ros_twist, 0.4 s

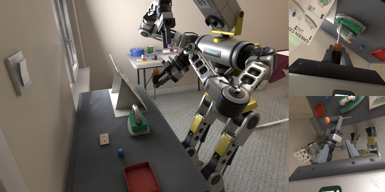R 331 -55 411, 15 45 -88, -21 -86 -47, 54. L 411 -14 249, 63 -39 -66, 12 90 -42, 27. Base. Camera 783 717 574, -35 -83 -43, -91 41 -4

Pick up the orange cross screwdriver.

right_twist: {linear: {x: 0.031, y: -0.100, z: -0.105}, angular: {x: -0.46, y: 0.29, z: -0.42}}
right_gripper: {position: 0.054}
left_twist: {linear: {x: -0.057, y: -0.147, z: -0.051}, angular: {x: 0.42, y: -0.27, z: -0.52}}
left_gripper: {position: 0.017}
cmd_vel: {linear: {x: 0.000, y: 0.000}, angular: {z: 0.000}}
